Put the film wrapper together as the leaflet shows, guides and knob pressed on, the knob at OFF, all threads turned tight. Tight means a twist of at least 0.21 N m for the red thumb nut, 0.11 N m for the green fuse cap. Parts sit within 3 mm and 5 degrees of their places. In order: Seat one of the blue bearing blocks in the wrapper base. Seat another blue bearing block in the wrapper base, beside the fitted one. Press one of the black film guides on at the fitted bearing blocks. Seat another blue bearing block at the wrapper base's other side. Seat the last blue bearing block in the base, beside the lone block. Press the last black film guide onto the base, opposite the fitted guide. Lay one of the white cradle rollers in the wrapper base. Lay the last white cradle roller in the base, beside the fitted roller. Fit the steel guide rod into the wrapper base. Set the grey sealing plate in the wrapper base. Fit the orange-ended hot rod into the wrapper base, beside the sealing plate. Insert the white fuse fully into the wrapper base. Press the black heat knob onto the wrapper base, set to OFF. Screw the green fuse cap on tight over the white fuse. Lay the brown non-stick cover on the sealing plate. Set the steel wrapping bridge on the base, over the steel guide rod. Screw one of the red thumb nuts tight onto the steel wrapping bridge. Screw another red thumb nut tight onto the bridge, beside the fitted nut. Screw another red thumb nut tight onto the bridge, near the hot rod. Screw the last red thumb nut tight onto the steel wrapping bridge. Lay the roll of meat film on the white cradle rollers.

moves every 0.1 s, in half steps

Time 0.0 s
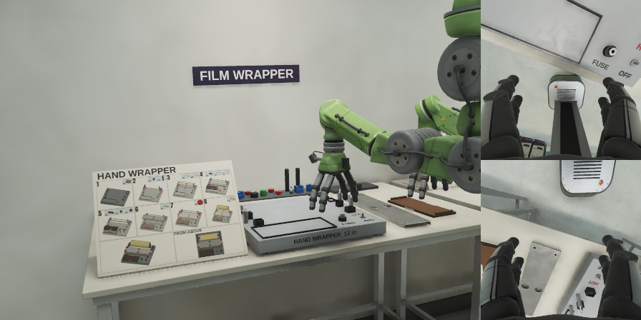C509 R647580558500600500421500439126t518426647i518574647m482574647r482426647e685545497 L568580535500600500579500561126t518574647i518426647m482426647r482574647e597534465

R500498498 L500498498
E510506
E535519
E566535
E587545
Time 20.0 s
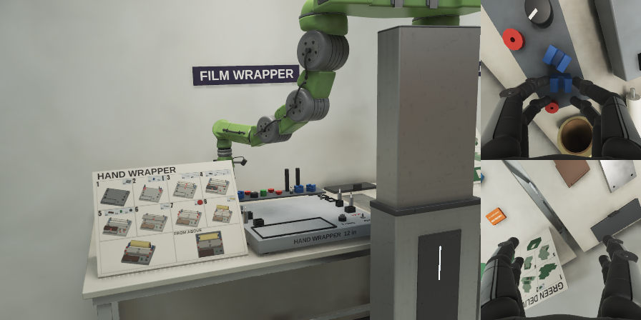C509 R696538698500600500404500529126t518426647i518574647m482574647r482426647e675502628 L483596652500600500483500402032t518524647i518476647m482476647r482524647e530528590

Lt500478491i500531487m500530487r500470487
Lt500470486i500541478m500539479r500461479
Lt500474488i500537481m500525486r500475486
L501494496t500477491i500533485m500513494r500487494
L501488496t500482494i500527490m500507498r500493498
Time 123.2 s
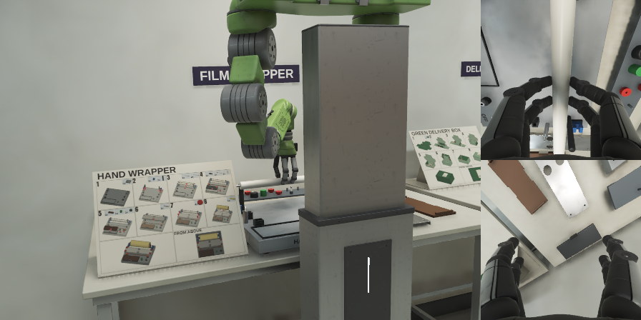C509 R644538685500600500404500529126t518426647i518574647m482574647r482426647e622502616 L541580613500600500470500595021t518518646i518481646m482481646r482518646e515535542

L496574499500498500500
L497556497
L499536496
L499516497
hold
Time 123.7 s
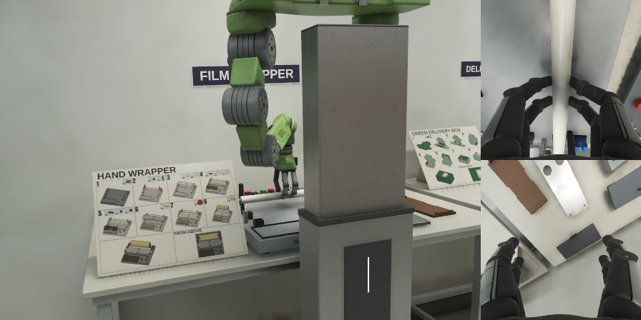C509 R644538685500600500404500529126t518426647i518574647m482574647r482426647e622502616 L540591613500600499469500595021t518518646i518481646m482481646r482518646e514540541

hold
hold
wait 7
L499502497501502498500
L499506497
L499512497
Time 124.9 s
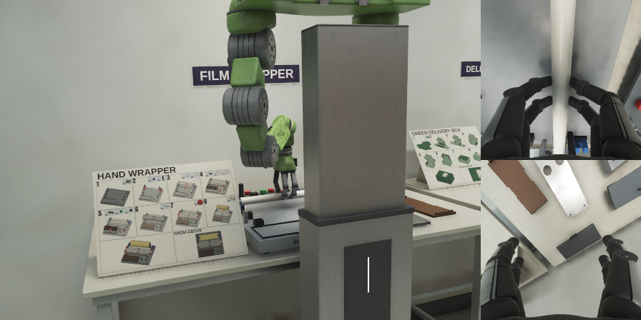C509 R644538685500600500404500529126t518426647i518574647m482574647r482426647e622502616 L540592613501600500470500595021t518518646i518481646m482481646r482518646e514541540

L499516497
L499518497
L499516497
L499510497
hold
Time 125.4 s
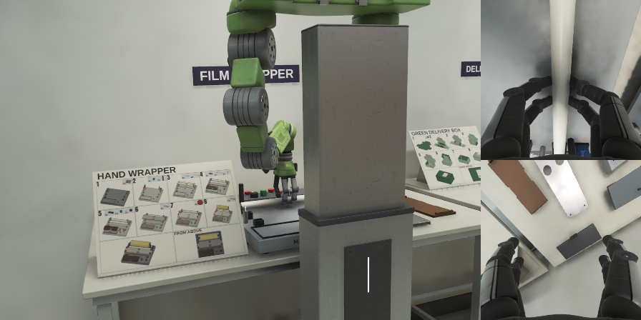C509 R644538685500600500404500529126t518426647i518574647m482574647r482426647e622502616 L540597613501600500470500595021t518518646i518481646m482481646r482518646e514542540

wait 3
L499500497t500489496i500517493m500517493r500484494
Lt500501500i500501500m500501500r500499500
Li500499500m500499500r500501500
Lt500501500i500499500m500499500r500501500
Lt500501500i500499500m500499500r500501500
Lt500502500i500498500m500498500r500502500
Lt500503500i500497500m500497500r500503500
hold
Li500498500r500502500
Lt500502500m500499500r500502500
Li500499500m500499500
L499498497
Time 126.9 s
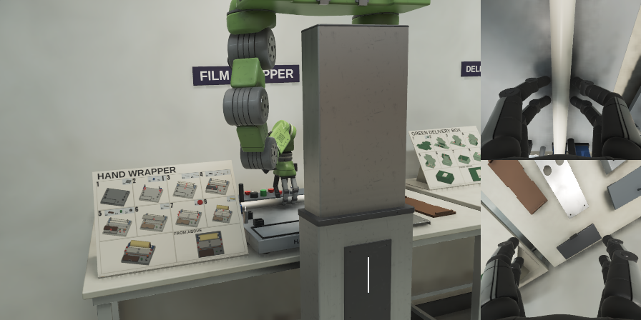C509 R644538685500600500404500529126t518426647i518574647m482574647r482426647e622502616 L540597613501600500470500595034t518525646i518475647m482475646r482525646e514542540

hold
Lm500499500
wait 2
L499486497e501510504
L499470497
L499452497
L499436497
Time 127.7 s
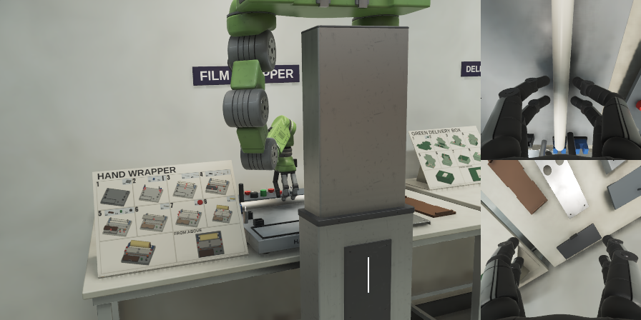C509 R644538685500600500404500529126t518426647i518574647m482574647r482426647e623502616 L540591613501600500470500595034t518525646i518475647m482474646r482525646e514542541

L499428497
L499426497
L501426498
L501430498
L499444497
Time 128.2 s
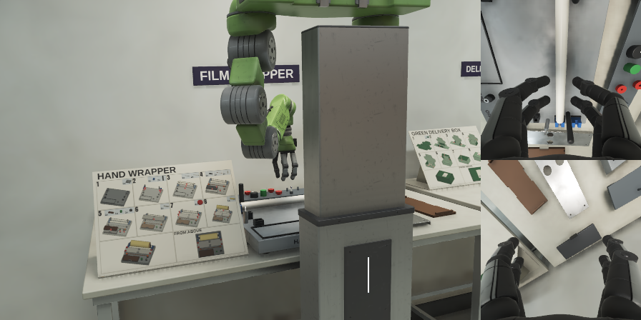C509 R644538685500600500404500529126t518426647i518574647m482574647r482426647e623503616 L540572613501600500470500595034t518525646i518475647m482474646r482525646e515533543

L499460497
L499480497
L499494497
hold
hold
L499498497 B500497500
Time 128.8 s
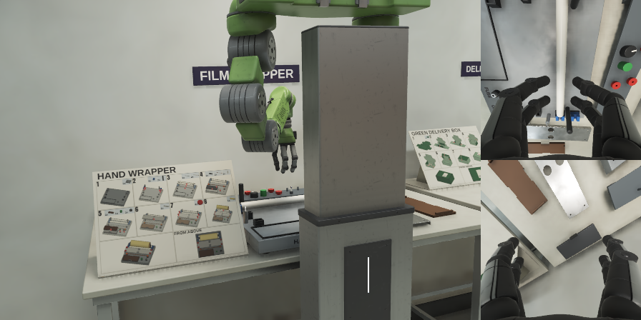C509 R644538685500600500404500529126t518426647i518574647m482574647r482426647e623503616 L540567613501600500470500595034t518525646i518475647m482474646r482525646e516530544

B500488500
B500475501
B500463501
B500455500
B499451500
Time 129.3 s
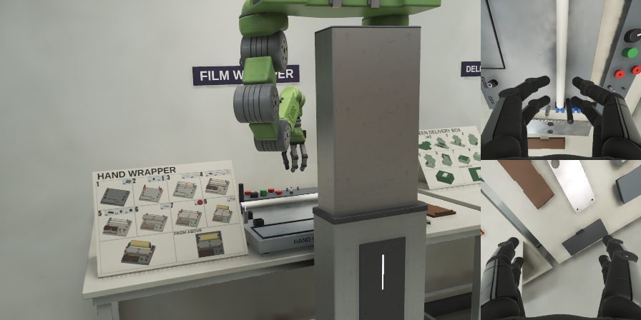C509 R656538689500600500404500529126t518426647i518574647m482574647r482426647e636503621 L553567617501600500470500595034t518525646i518475647m482474646r482525646e529530548

B499451501
B500456501
B500465500
B500477500
B500490500
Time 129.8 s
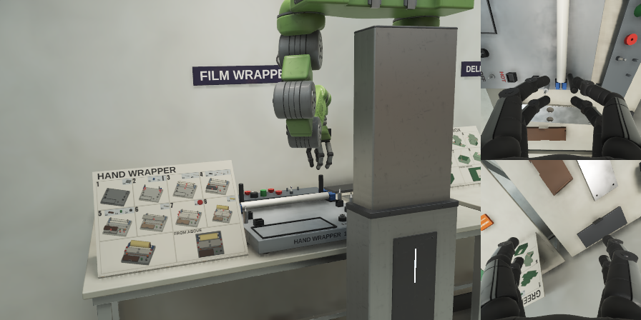C509 R678539696499600500404499529126t518426647i518574647m482574647r482426647e656502626 L575567623500600500470500595034t518525646i518475647m482474646r482525646e549530554

hold
hold
hold
hold
hold
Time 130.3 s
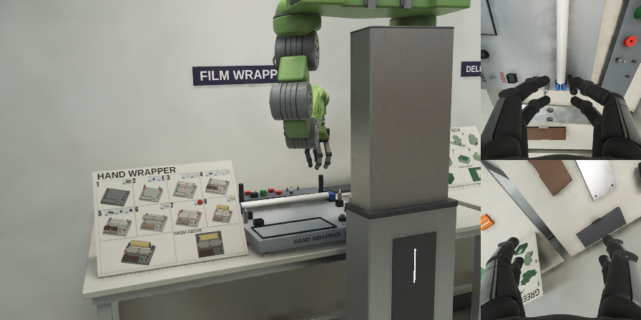C509 R676538695500600500404500529126t518426647i518574647m482574647r482426647e656503627 L573567623501600500470500595034t518525646i518475647m482474646r482525646e549530554

hold
hold
hold
hold
hold
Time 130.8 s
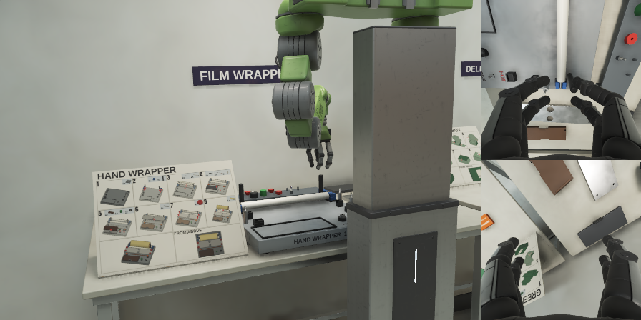C509 R678538696500600500404500529126t518426647i518574647m482574647r482426647e656503627 L574567623501600500470500595034t518525646i518475647m482474646r482525646e549530554

hold
hold
hold
hold
hold
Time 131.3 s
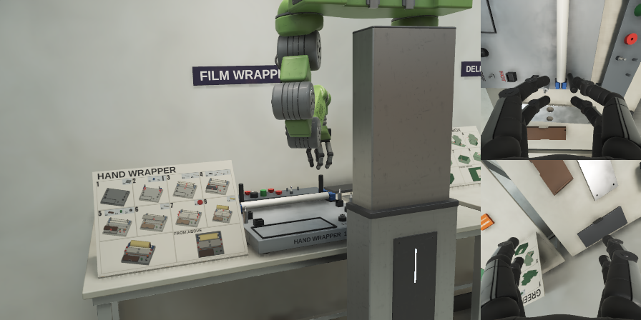C509 R678538696500600500404500529126t518426647i518574647m482574647r482426647e656503627 L574567623500600500470500595034t518525646i518475647m482474646r482525646e550530554

L479498500t500502500i500498500m500499500r500502500
Re499502502 L459500504502500501500e492488493
L429506511
L407514516504502501500m500499500
L396520517
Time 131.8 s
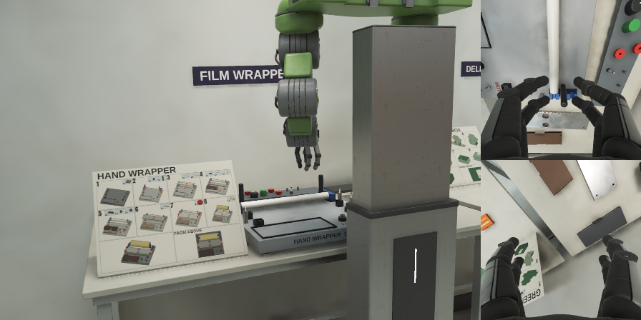C509 R678538696500600500404500529126t518426647i518574647m482574647r482426647e656503627 L560568626500600501470499596038t518527646i518473647m482474646r482527646e547529553

L393520518506502502500
L391520517
L391520517506502502500
L392518516
L391520511505502504500
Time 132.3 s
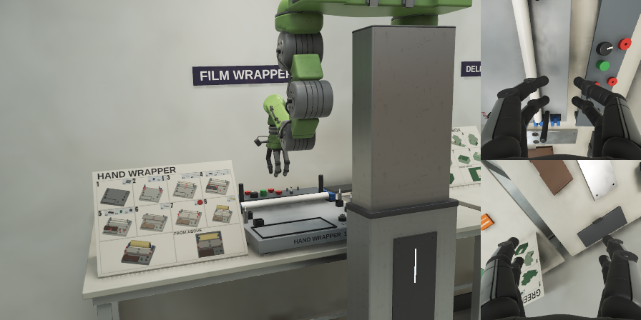C509 R678538696500600500404500529126t518426647i518574647m482574647r482426647e656503627 L532574631500600504472496596038t518527646i518473647m482473646r482527646e544531555

L390520509
L389520506505500504500
L389518504505502504500
L389520500505502504500
L390520496
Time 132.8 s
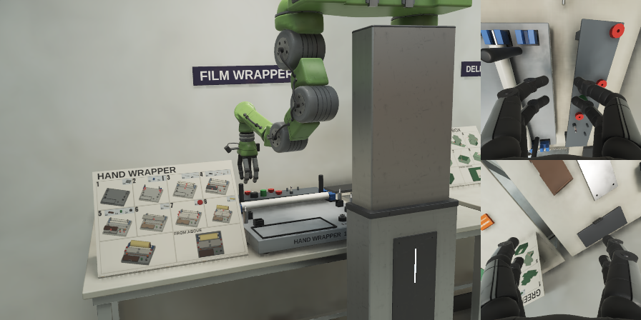C509 R678538696500600500404500529126t518426647i518574647m482574647r482426647e656503627 L503580633499600508473492596038t518527646i518473647m482473646r482527646e537533560

L391520492506500502500
L390520488506502502500
L392520484505502504500
L393518480
L394518478503502503500
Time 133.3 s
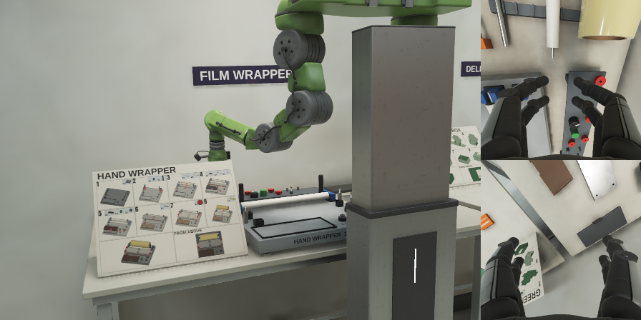C509 R677538696500600500404500529126t518426647i518574647m482574647r482426647e656503627 L477585631498599511474489596038t518527646i518473647m482473646r482527646e526533566

L393520472505502504500
L395520468
L395520466503500503500
L395518466505502504500
L396518464
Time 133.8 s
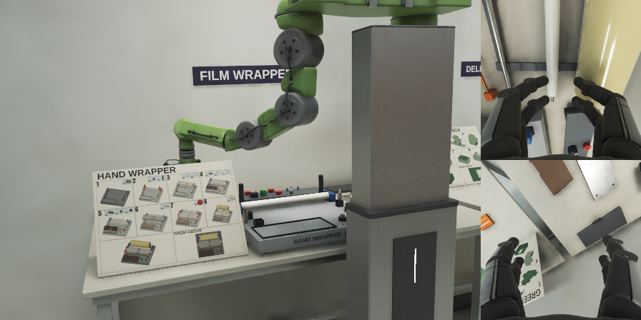C509 R677538696500600500404500529126t518426647i518574647m482574647r482426647e656503627 L446591623497599515476485596038t518527646i518473647m482473646r482527646e511530568

L398518465504502501500
L400518466505502504500
L405518467
L430518475503500503500
L461518485
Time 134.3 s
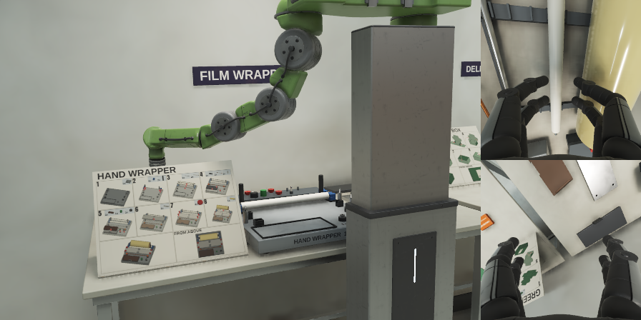C509 R677538696500600500404500529126t518426647i518574647m482574647r482426647e656503627 L421597615496598518477481596038t518527646i518473647m482473646r482527646e492522570

L485512493
hold
hold
hold
hold
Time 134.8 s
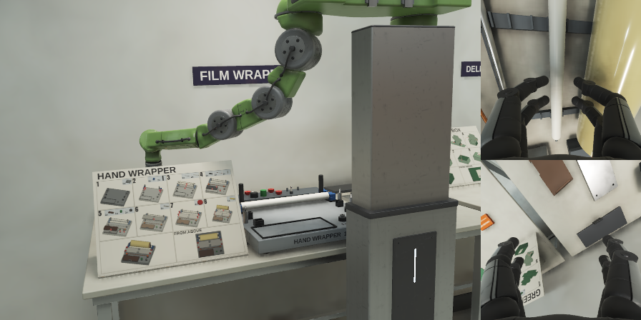C509 R677538696500600500404500529126t518426647i518574647m482574647r482426647e656503627 L419598614496598518477481596038t518527646i518473647m482473646r482527646e490521570

hold
hold
hold
hold
L504498499
hold
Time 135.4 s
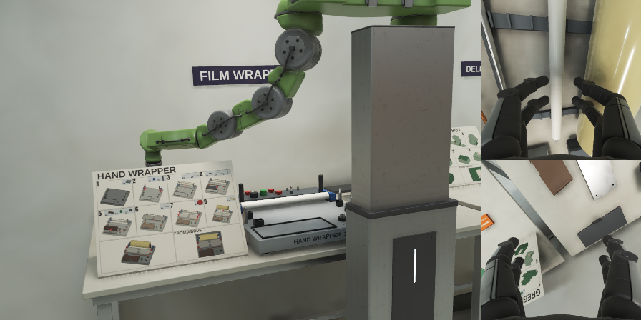C509 R677538696500600500404500529126t518426647i518574647m482574647r482426647e656503627 L419598614496598518477481596038t518527646i518473647m482473646r482527646e490522570

L504498499
hold
hold
L501512498e497512501
L503526497
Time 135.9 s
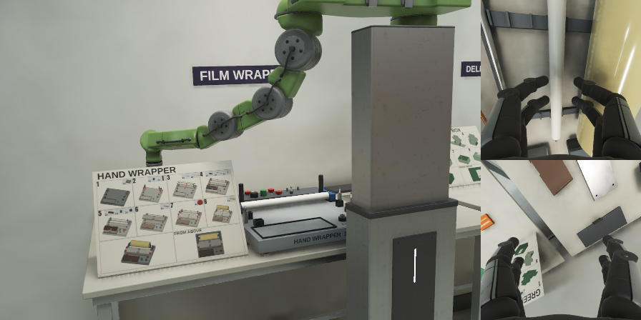C509 R677538696500600500404500529126t518426647i518574647m482574647r482426647e656503627 L419598614496598518477481596038t518527646i518473647m482473646r482527646e491523570

L504534495
L501530498
L503532497
L503526499
hold
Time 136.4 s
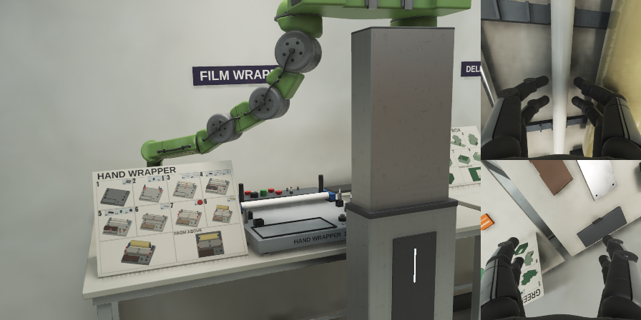C509 R677538696500600500404500529126t518426647i518574647m482574647r482426647e656503627 L420608614496598518477481596038t518527646i518473647m482473646r482527646e489524570

L501502498
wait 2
Lt500498500i500503500m500502500r500498500
L503498499t500493500i500505500m500505500r500496500
Lt500494501i500505500
Li500505500m500504500r500496500
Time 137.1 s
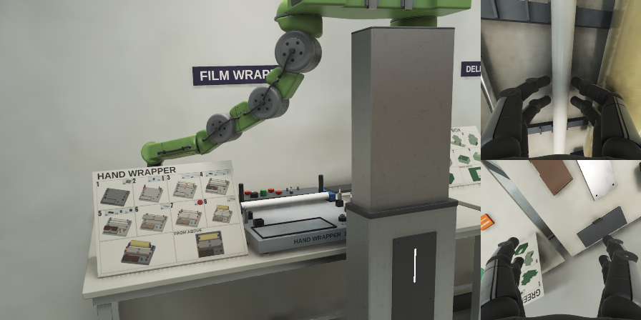C509 R677538696500600500404500529126t518426647i518574647m482574647r482426647e656503627 L420609614496598518477481596029t518522646i518477647m482477646r482524646e489524570

Lt500496500i500505500m500505500r500496500
Lt500497500r500496500
Lt500499500i500501500m500501500r500499500
Lt500486495i500519493m500517494r500483494
Lt500475488i500534482m500533483r500468484
L501490498t500472486i500538479m500536480r500464481
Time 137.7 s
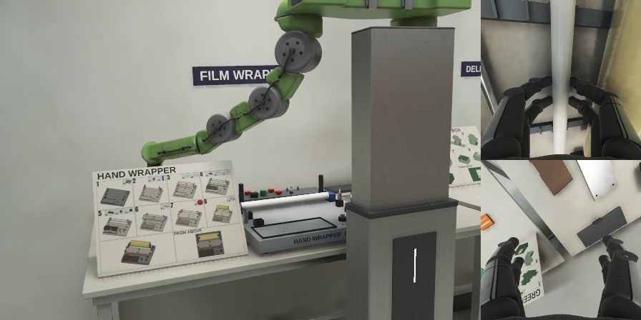C509 R677538696500600500404500529126t518426647i518574647m482574647r482426647e656503627 L420609614496598518477481596022t518519646i518481646m482481646r482519646e489524570

L501482498t500476489i500533483m500532484r500469485
L501470498t500478490i500531485m500530486r500472487
L503464499t500479491i500530486m500528487r500474488
L503460499t500480491i500529486m500527487
L503466499i500528487m500527488r500475489
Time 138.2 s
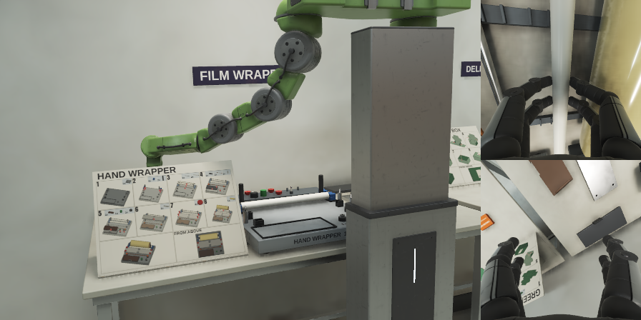C509 R677538696500600500404500529126t518426647i518574647m482574647r482426647e656503627 L420602614496598519477481595021t518518646i518481646m482481646r482518645e491524570

L503480497t500481492m500526488r500476489
L501490498
hold
hold
L519488500
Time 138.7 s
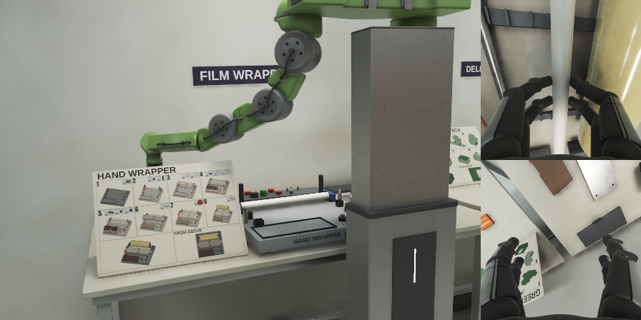C509 R677538696500600500404500529126t518426647i518574647m482574647r482426647e656503627 L420600614496598518477481596021t518518646i518481646m482481646r482519645e491524569

L541478503498500499500
L572472506
L594468509496498499500
L608468512494498498500
L608468512494498498500
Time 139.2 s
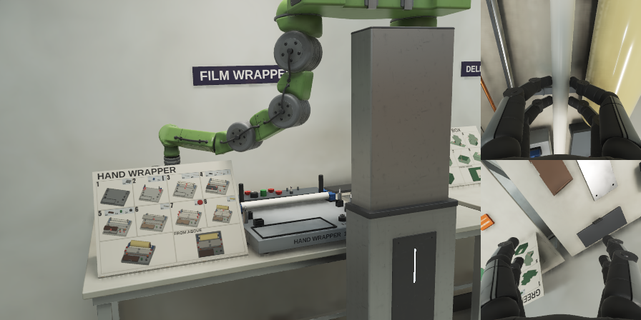C509 R677538696500600500404500529126t518426647i518574647m482574647r482426647e656503627 L436595616496599516476483596021t518518646i518481646m482481646r482519645e508532566

L608470512495498496500
L608470512495498496500
L608470512495498496500
L608470512495498496500
L608470510495498496500
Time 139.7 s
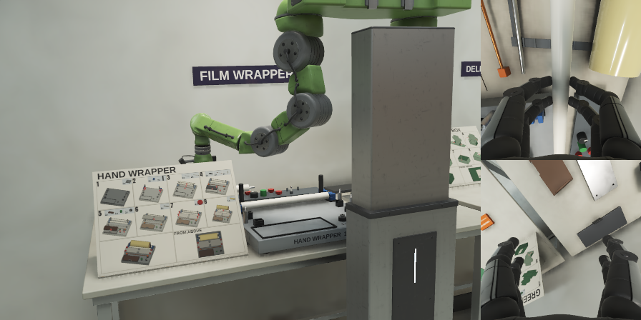C509 R677538696500600500404500529126t518426647i518574647m482574647r482426647e656503627 L467586619497599511474488596021t518518646i518481646m482481646r482518645e526535561

L608470510494498498500
L608470512495498496500
L608470512495500496500
L608472512495498496500
L608472512495498496500
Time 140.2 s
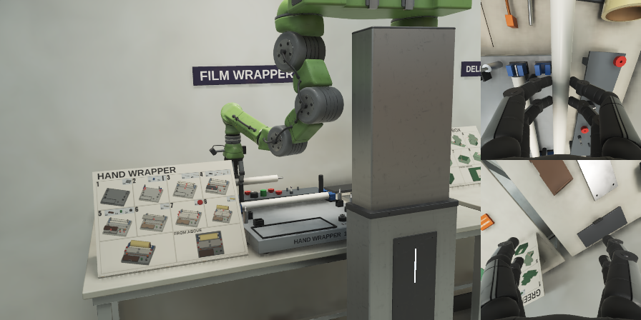C509 R677538696500600500404500529126t518426647i518574647m482574647r482426647e656503627 L495579623498600507472493596021t518518646i518481646m482481646r482518645e538535556

L606470511495498496500
L606468509494498498500
L606470509494498498500
L606472511495498496500
L602482510495498496500
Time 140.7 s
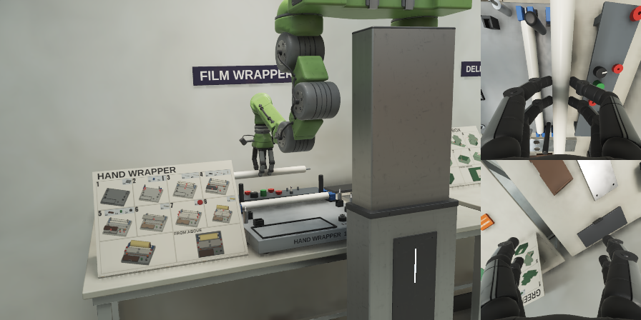C509 R678538696500600500404500529126t518426647i518574647m482574647r482426647e656503627 L521572625499600503470497595021t518518646i518481646m482481646r482519645e543532553

L590498508e508492507
L555534505497500497500e506508500
L521566500
L501580496
L497572497
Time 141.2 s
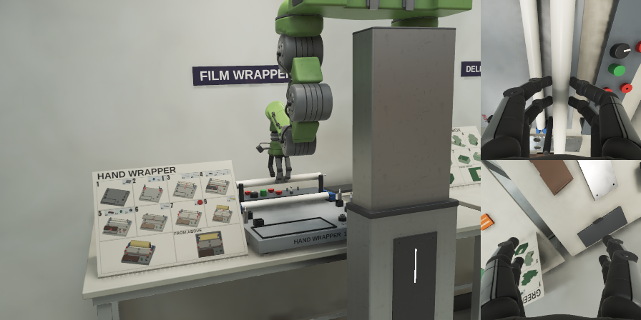C509 R678538696500600500404500529126t518426647i518574647m482574647r482426647e656503627 L536582627500600499470501595021t518518646i518481646m482481646r482519645e545536552

L497556497
L499536497
L499516497
hold
hold
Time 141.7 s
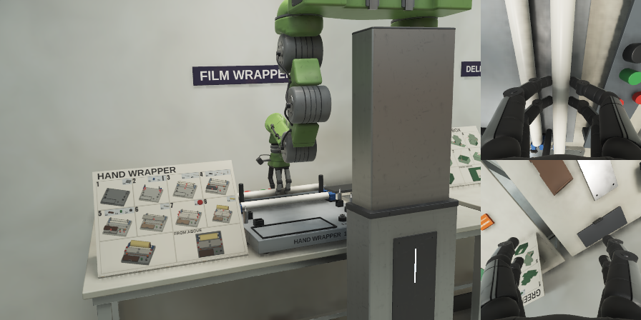C509 R678538696500600500404500529126t518426647i518574647m482574647r482426647e656503627 L536591627501600500470500595021t518518646i518481646m482481646r482519645e545540551

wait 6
L497496495
hold
hold
L499498497
hold
hold
L499502497
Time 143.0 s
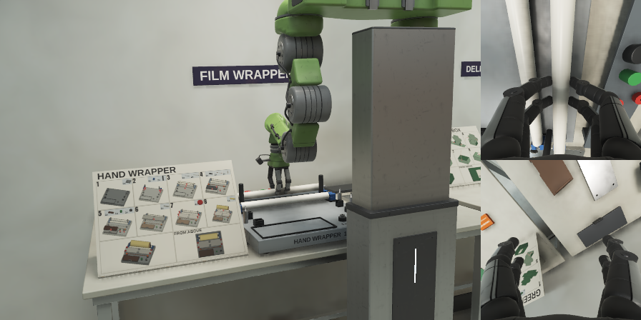C509 R678538696500600500404500529126t518426647i518574647m482574647r482426647e656503627 L536591627501600500470500595021t518518646i518481646m482481646r482519645e545540551

L501506498
L501512498
L501516498
L499518497
L499516496
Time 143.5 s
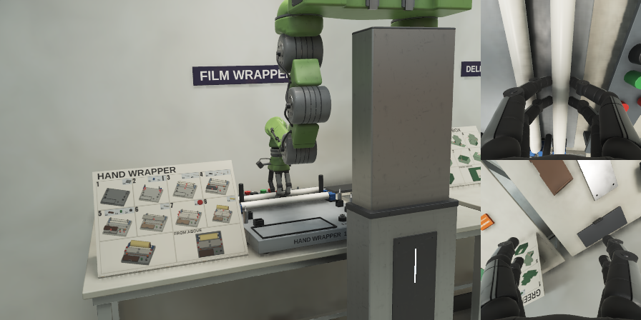C509 R678538696500600500404500529126t518426647i518574647m482574647r482426647e656503627 L536595627501600500470501595021t518518646i518481646m482481646r482519645e545541551

L499510496
hold
L499498497
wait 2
L499500497t500490497i500515495m500514495r500488496
Lt500501500i500501500m500501500r500499500
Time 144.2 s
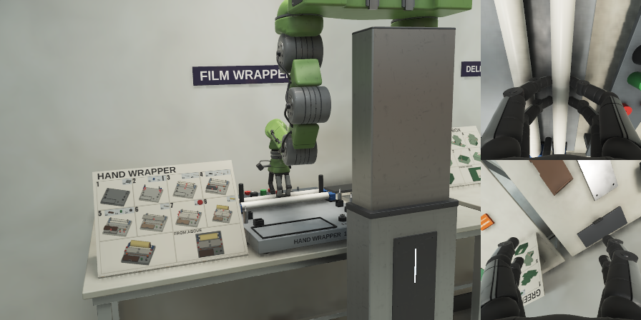C509 R678538696500600500404500529126t518426647i518574647m482574647r482426647e656503627 L536597627500600500470500595022t518518646i518481646m482481646r482519645e545542551

Li500499500m500499500r500501500
Lt500501500i500499500m500499500r500501500
Lt500501500i500498500m500498500r500501500
Lt500502500i500498500m500498500r500502500
Lt500504500i500496500m500496500r500504500
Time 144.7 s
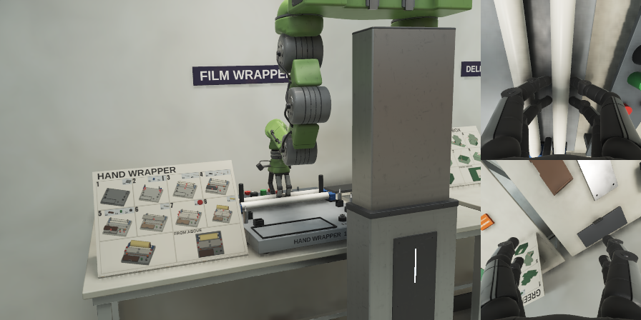C509 R678538696500600500404500529126t518426647i518574647m482574647r482426647e656503627 L536597627501600500470500595028t518522647i518477647m482478646r482522646e545542551

Li500497500m500498500r500503500
hold
Lm500499500
Lr500501500
Lt500501500
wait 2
